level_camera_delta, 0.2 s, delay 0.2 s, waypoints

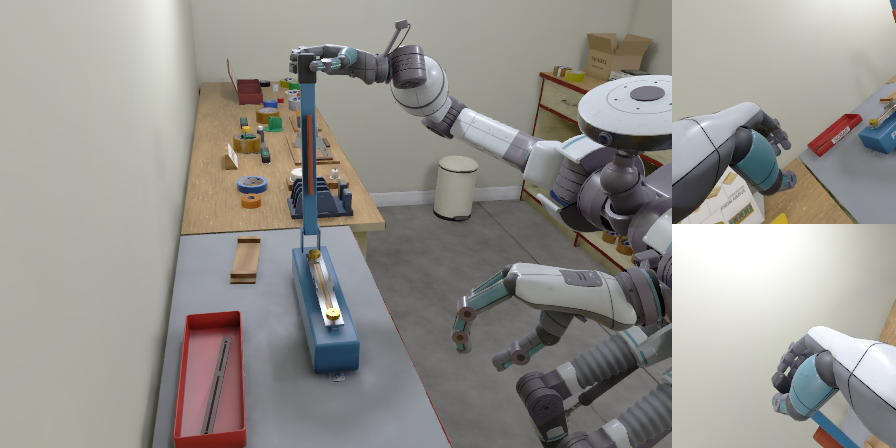R -56 223 1211, -64 1 -77, -77 1 64, 35, tips 22 32 152, 34 89 155, 9 85 154. L 201 439 547, -51 86 7, 85 51 -11, 37, tips 22 -29 154, 34 -87 155, 9 -86 155. Base. Camera 708, 1 45 89, 100 -3 0

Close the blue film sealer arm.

R516494413526499506485t503530491i498479495m499484494 L500500499500500500501t500500500i500500500m500499500 B500500500
